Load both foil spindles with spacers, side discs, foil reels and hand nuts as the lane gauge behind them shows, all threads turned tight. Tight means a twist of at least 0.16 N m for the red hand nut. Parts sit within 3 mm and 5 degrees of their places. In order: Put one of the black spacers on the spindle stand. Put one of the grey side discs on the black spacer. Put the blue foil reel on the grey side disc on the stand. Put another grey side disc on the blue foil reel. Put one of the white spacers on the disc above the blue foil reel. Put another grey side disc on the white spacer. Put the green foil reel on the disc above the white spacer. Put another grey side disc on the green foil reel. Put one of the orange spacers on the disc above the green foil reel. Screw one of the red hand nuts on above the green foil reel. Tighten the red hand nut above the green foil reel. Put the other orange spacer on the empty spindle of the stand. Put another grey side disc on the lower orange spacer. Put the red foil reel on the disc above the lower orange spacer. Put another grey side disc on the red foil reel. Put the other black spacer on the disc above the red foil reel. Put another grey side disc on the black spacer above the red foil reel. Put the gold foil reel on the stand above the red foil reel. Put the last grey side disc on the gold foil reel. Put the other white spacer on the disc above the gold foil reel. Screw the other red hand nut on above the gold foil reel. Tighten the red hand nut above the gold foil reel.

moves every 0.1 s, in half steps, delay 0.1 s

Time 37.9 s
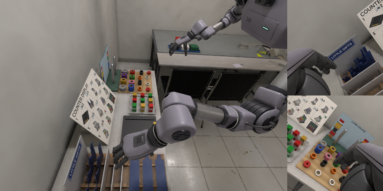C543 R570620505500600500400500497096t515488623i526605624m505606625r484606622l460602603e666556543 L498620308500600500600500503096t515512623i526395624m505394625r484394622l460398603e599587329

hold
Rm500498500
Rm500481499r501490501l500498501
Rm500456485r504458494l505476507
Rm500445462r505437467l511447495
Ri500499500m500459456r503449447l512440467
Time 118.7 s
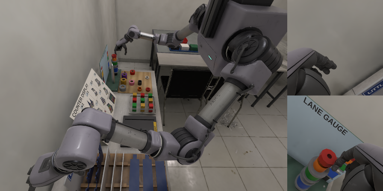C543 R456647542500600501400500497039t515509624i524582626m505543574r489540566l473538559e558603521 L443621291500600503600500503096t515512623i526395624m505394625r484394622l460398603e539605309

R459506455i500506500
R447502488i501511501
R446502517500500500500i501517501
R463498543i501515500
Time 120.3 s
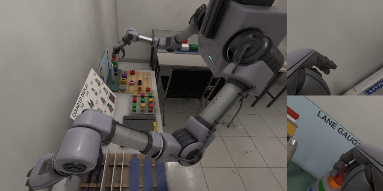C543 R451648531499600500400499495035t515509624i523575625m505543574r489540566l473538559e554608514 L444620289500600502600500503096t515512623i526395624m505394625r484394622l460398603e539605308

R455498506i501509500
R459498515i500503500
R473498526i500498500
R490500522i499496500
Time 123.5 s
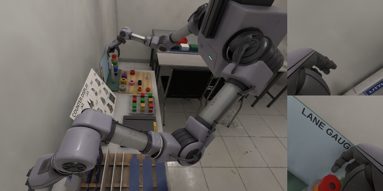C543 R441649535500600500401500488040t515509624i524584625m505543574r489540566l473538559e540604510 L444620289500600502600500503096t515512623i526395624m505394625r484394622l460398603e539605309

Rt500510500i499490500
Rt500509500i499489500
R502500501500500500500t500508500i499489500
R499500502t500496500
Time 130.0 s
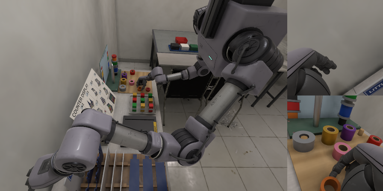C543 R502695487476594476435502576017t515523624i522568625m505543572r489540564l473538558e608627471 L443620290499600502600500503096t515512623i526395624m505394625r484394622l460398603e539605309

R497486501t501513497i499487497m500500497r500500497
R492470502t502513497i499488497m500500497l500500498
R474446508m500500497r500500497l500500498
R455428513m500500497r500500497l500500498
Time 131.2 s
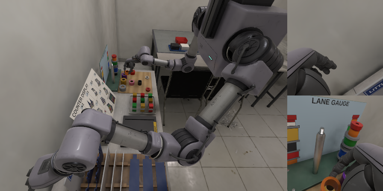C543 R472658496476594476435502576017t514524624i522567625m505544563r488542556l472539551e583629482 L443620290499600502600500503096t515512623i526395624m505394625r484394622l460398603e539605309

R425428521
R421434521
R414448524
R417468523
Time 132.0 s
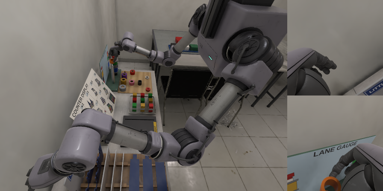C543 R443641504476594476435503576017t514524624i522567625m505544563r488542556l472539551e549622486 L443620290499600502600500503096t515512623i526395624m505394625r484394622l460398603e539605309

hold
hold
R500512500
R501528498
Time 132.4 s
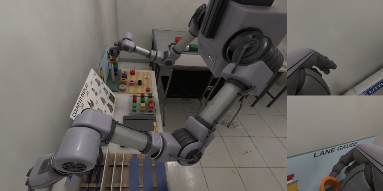C543 R443642504476594476435502576018t515523624i522567625m505545563r488543556l472540551e549622485 L443620290499600502600500503096t515512623i526395624m505394625r484394622l460398603e539605309

R501546498
R501560498
R501574498
R501586498
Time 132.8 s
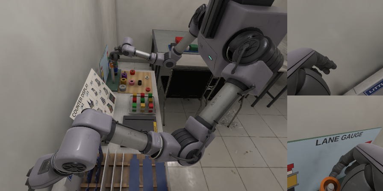C543 R443652504476594476435503576018t516523624i522567625m505545563r488543556l472540551e551623484 L444620290500600502600500503096t515512623i526395624m505394625r484394622l460398603e539605309

R500594500t501513497
R500598500
R500602500
R500600500
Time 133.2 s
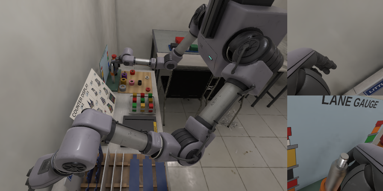C543 R443672503476594476435503576018t515523624i522567625m505545563r488543556l472540551e552624480 L444620290499600502600500503096t515512623i526395624m505394625r484394622l460398603e539605309

R500586500
R498570499
R500552500
R500530500
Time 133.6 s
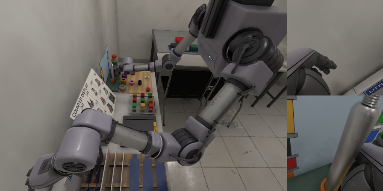C543 R443689503476594476435503576018t514523624i522567625m505545563r488543556l472540551e548624477 L444620290499600502600500503096t515512623i526395624m505394625r484394622l460398603e539605309

R500514500
hold
hold
R502500501t502510498i499491498
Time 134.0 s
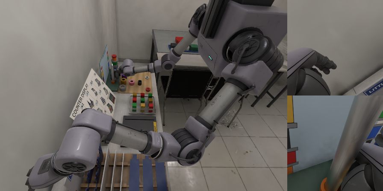C543 R443692503476594476435502576018t514523624i522567625m505545563r488543556l472540551e547623476 L444620290499600502600500503096t515512623i526395624m505394625r484394622l460398603e539605309

R502498504t501503499i500497499
R509492512t500499500i500501500
R519482518500502500500
R542470515500506500500t499500500i500501500
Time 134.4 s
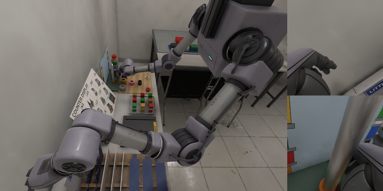C543 R445691505476594476435502576020t515522624i522569626m505545563r488543556l472540551e548624477 L443620289499600502600500503096t515512623i526395624m505394625r484394622l460398603e539605309

R562466497500510500500t500499500i500502500m500500501r500500501l500500501
R565478459500510500500t500495500i500506500m500499505r500498505l500499504
R561490427500510500500t501492500i501509500m500500506r500499505l500499504
R555500414498510499500t501490500i501511500m500500506r500499505l500499504
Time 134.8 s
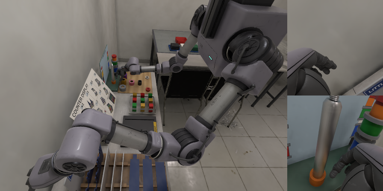C543 R457685501474594478440502580024t514519624i523572626m505544566r488542559l472540553e562628478 L444620290500600502600500503096t515512623i526395624m505394625r484394622l460398603e539605309

R550506418498510499500t500489500i501511500m500500505r500499505l500499504
R535514444500508500500t500488500i501511500m500499505
R519520467t500492500r500499503l500499503
R507516488l500499502
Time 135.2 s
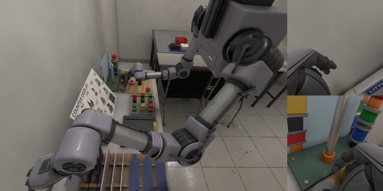C543 R465687487473594480445502584044t515506624i524587626m505544573r489540565l473539558e572631466 L444620289500600502600500503096t515512623i526395624m505394625r484394622l460398603e539605309

Rt500499500
hold
hold
R499514502t500502500i500498500
R498526503t500505500i499495500
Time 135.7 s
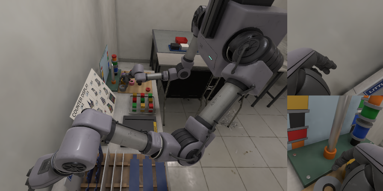C543 R466688486473594480445502584047t515503624i524589626m505544574r489540566l473538560e573631464 L443620290499600502600500503096t515512623i526395624m505394625r484394622l460398603e539605309

R499522502t500508500i499491500
Rt500510500i499490500
Rt500511500i499489500
Rt500505500i499494500
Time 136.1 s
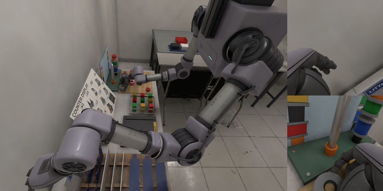C543 R466692486473594480445502584036t515511624i523580626m505544574r489540566l473538560e572631465 L444620290499600502600500503096t515512623i526395624m505394625r484394622l460398603e539605309

Rt501502500i500496499
Rt501507500i499491499m500500497r500500498l500500498
Rt501512499i499488498r500500497
R500498500m500500497l500500497
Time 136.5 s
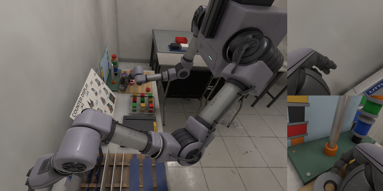C543 R466692486473594480445502584034t515511625i523578626m505544572r489540565l473538559e572631464 L443620290499600502600500503096t515512623i526395624m505394625r484394622l460398603e539605309

R500484500t501515498i499487498m500500497r500500497
R500462500m500500497r500500497l500500498
R499430502500498500500t503514499m500500497l500500498
R498402503500496500500m500500497r500500497l500500498
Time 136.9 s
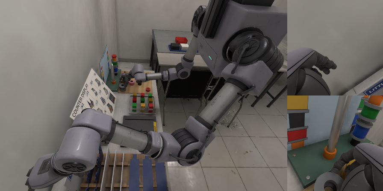C543 R466687486473594480445502584033t514512624i523578626m505544568r489540561l473538556e573631465 L444620290500600502600500503096t515512623i526395624m505394625r484394622l460398603e539605309

R495390504500496500500
R493382505500494500500m500500497r500501497l500501498
R489384507500492500500
R482390515500492500500
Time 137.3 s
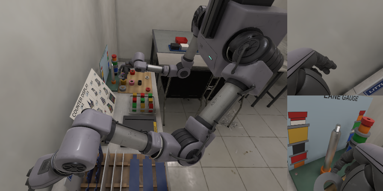C543 R465664487473594479442502581033t515512625i523578626m505544565r488541558l473538553e573631467 L443620290499600502600500503096t515512623i526395624m505394625r484394622l460398603e539605309

R461402531498490499500m500501498r500501499l500501498
R441426546498490499500
R421454560500492500500
R419484564500494500500
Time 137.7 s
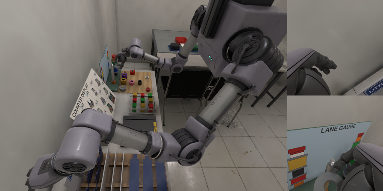C543 R456645494475594476437503577034t515512625i523578626m505545563r488542556l472539551e563628477 L443620290499600502600500503096t515512623i526395624m505394625r484394622l460398603e539605309

R437500549500496500500
R459504534
R479506516502498501500
hold
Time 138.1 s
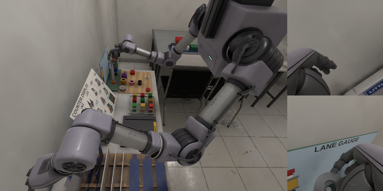C543 R444645504476594475435503576034t515512625i523578626m505545563r488542556l472539551e550622485 L443620290499600502600500503096t515512623i526395624m505394625r484394622l460398603e539605309

R500502500
hold
R500502500
R500516500
R500532500
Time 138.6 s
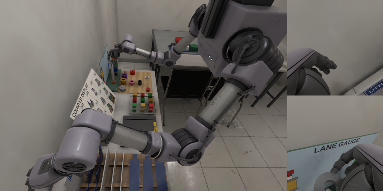C543 R443645504475594476434502575034t515512625i523578626m505545563r488542556l472539551e550622485 L443620290499600502600500503096t515512623i526395624m505394625r484394622l460398603e539605309

R501550498
R499562497
R499582497
R500598500
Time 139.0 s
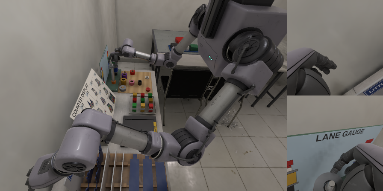C543 R443654504476594476434502575034t515511625i523577626m505545563r488542556l472539551e551623483 L444620290499600502600500503096t515512623i526395624m505394625r484394622l460398603e539605309

R500604500
R500604500
R500594500
R500582500
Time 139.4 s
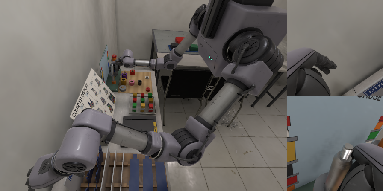C543 R443676504476594476434502575034t515511625i523577626m505545563r488542556l472539551e551624479 L444620290499600502600500503096t515512623i526395624m505394625r484394622l460398603e539605309

R498558499
R500538500
R500516500
hold
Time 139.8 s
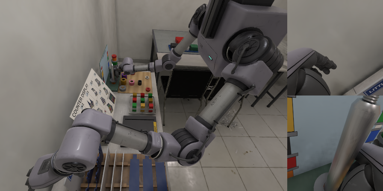C543 R443689504476594476434502575034t515511625i523577626m505545563r488542556l472539551e548624477 L443620290499600502600500503096t515512623i526395624m505394625r484394622l460398603e539605309

Rt501514498r500501499l500501499
hold
R500500500t500511499i499491499
R502500501t501504500i500497500r500500501l500500501
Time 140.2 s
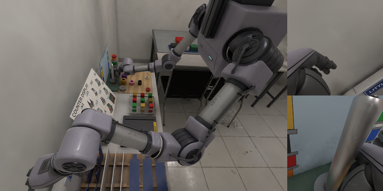C543 R443690503475594476434502575034t514512624i523577626m505545563r488543556l472540550e548624477 L443620290499600502600500503096t515512623i526395624m505394625r484394622l460398603e539605309

R504496505t501500500i500501500r500499501l500499501
R509486508t501499501
R518474513t500499500
R537464531t500499500i500501500
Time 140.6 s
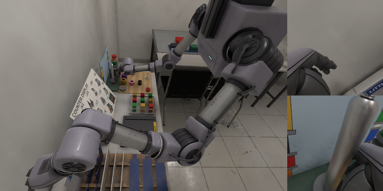C543 R444689504475594476434502575037t515510624i523579626m505545563r488542556l472540551e549624477 L443620290499600502600500503096t515512623i526395624m505394625r484394622l460398603e539605309

R554464550t500497500i500503500
R568480570t500495500i501507500m500499505r500499504l500499503
R569498580t500497500m500499506r500498506l500498505
R567508583t500499500m500500506r500498506l500498505
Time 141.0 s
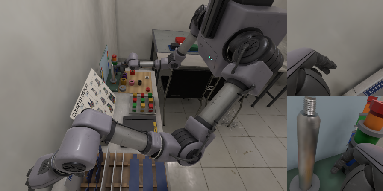C543 R454682514475594476434502575041t515507625i524582626m505545564r488542557l473539552e562625487 L443620290500600502600500503096t515512623i526395624m505394625r484394622l460398603e539605309

R566508585m500500506r500499505l500499505
R570508587m500500505r500500504
R568508586m500499504
R567512583
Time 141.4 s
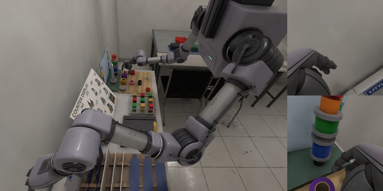C543 R469684532475594476434502575043t515506625i524586626m505544572r489540565l473537558e574621502 L443620290500600502600500503096t515512623i526395624m505394625r484394622l460398603e539605309

R561514575m500500501
R543520553
R522524529
R508518509
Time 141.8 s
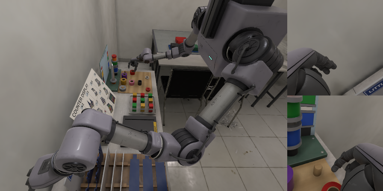C543 R481687547475594476434502575043t515506625i524586626m505544574r489540566l473537559e582614513 L444621290500600503600500503096t515512623i526395624m505394625r484394622l460398603e539605309

hold
hold
hold
R499518502t500499500i500498500
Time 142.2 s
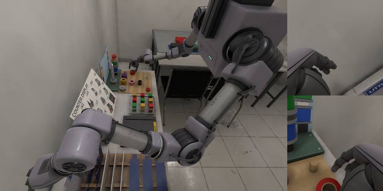C543 R482689548475594476434502575043t515506625i524586626m505544574r489540566l473537559e582615512 L444620290499600502600500503096t515512623i526395624m505394625r484394622l460398603e539605309

R499532502t500503500i499495500
R498526499t500506500i499492500
Rt500510500i499490500
R499500502t500509500i499489500
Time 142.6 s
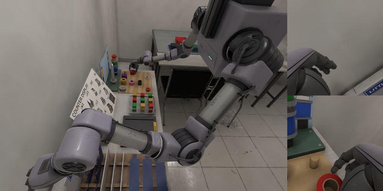C543 R482694548475594476434502575038t515509625i524581626m505544574r489540566l473537559e579616510 L443620290499600502600500503096t515512623i526395624m505394625r484394622l460398603e539605309

Rt500508500i499489500
Rt500497500i500499500
Rt501502499i500496498m500500499r500500499
Rt501508499i499492498m500500497r500500497l500500498
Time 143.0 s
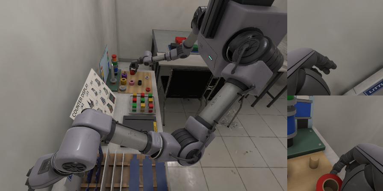C543 R482693548475594476434502575030t514513625i523573626m505544574r489540566l473537559e579616510 L443620290499600502600500503096t515512623i526395624m505394625r484394622l460398603e539605309

Rt501511499i499490498
Rm500500497r500500497l500500497
R500496500t502513499i499488498m500500497r500500497
R500484500m500500497l500500498
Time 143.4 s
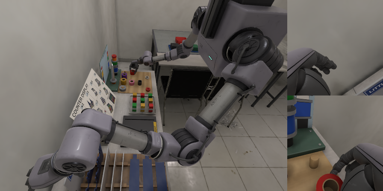C543 R482694548475594476434502575029t514514624i523572625m505544571r489540563l473537557e579616510 L443620290499600502600500503096t515512623i526395624m505394625r484394622l460398603e539605309

R498468499m500500497r500500497l500500498
R490444490
R479422476m500500497r500501497l500501498
R465412461
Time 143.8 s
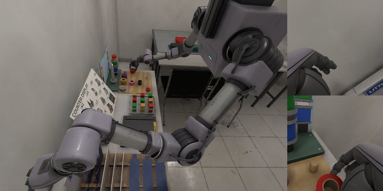C543 R481687547475594476434502575028t514514625i523572626m505544567r489540559l473537554e582614513 L444620290500600502600500503096t515512623i526395624m505394625r484394622l460398603e539605309

R458418453498500499500m500500497r500501498l500501498
R452422444
R448426442
R445426440m500501499r500502499l500501499
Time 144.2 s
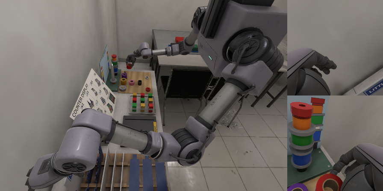C543 R473670538476594476435502576028t514514625i523572626m505544564r488541557l473538552e581612516 L444620290500600502600500503096t515512623i526395624m505394625r484394622l460398603e539605309

R446426441
R449428440
R449428440
R446432438
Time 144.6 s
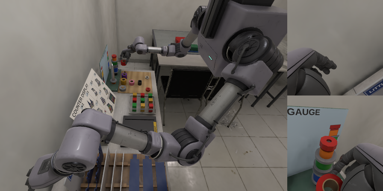C543 R462654526476594476435503576029t514514625i523572626m505545563r488543556l472539551e572616510 L444620290499600502600500503096t515512623i526395624m505394625r484394622l460398603e539605309

R440436435
R440454433
R441470434
R455488446
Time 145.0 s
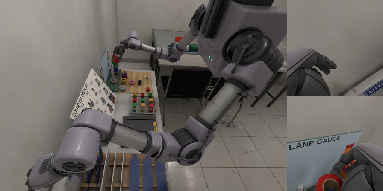C543 R450642512476594476434503575029t514514625i523572626m505545563r488543556l472539551e557620497 L443620290499600502600500503096t515512623i526395624m505394625r484394622l460398603e539605309

R472500465
R486504485
hold
R500500500
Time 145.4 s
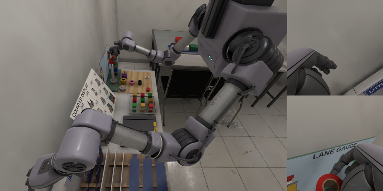C543 R443640504476594476434503575029t514514625i523572626m505545563r488543556l472539551e548621486 L444620290499600502600500503096t515512623i526395624m505394625r484394622l460398603e539605309

hold
R500502500
R499514502
R500530500
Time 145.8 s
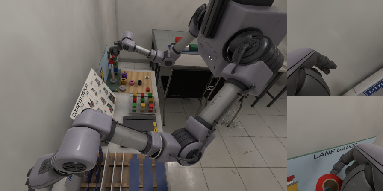C543 R443641504476594476434503575029t514514625i523572626m505545563r488543556l472539551e548621486 L444620290500600502600500503096t515512623i526395624m505394625r484394622l460398603e539605309

R501548498
R500562500
R500578500
R500590500
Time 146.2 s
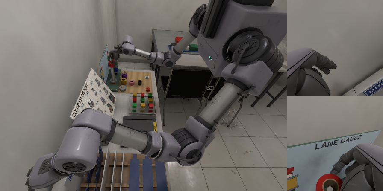C543 R443650504476594475434503575029t514514625i523572626m505545563r488543556l472539551e550623484 L443620290499600502600500503096t515512623i526395624m505394625r484394622l460398603e539605309

R500600500
R500604500
R500592500
R500578500
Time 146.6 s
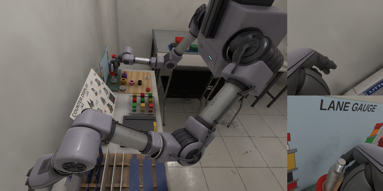C543 R443670504476594475434503575029t514514625i523572626m505545563r488543556l472539551e551624480 L444620290500600502600500503096t515512623i526395624m505394625r484394622l460398603e539605309

R500556500
R500534500
R500514500
hold
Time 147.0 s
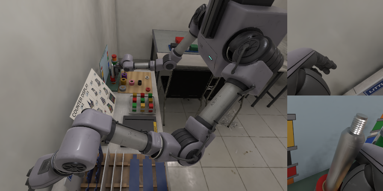C543 R443683504476594475434503575029t514514625i523572626m505545563r488543556l472539551e550624478 L444620290499600502600500503096t515512623i526395624m505394625r484394622l460398603e539605309

R500500500
hold
Rt501509499i499491498l500501500
R502500501t501503500i500497500
R504498505t500499500i500501500l500499500
R511496513l500499500
